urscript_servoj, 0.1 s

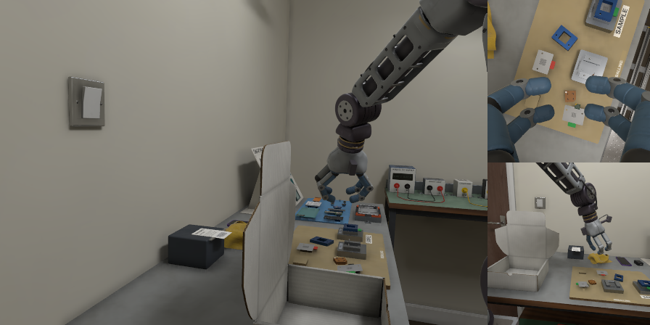R joints 52 6 118 -14 33 119, 610 -431 175, 14 -40 -91, -94 -33 0, 36, tips 18 -26 130, 18 26 131, -18 26 131, -18 -25 130. Torso joints 282. Camera 556 549 360, 31 -95 -10, -95 -31 2
servoj([0.9068, 0.1125, 2.0522, -0.2472, 0.5789, 2.0805])
rq_move(182)
set_thumb([0.018, -0.026, 0.130])
set_index([0.018, 0.026, 0.131])
set_middle([-0.018, 0.026, 0.131])
set_ring([-0.018, -0.025, 0.130])
set_torso([0.282])

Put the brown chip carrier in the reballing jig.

servoj([0.9125, 0.1072, 2.0518, -0.2415, 0.5840, 2.0693])
set_thumb([0.018, -0.025, 0.130])
set_ring([-0.018, -0.026, 0.131])
set_torso([0.259])
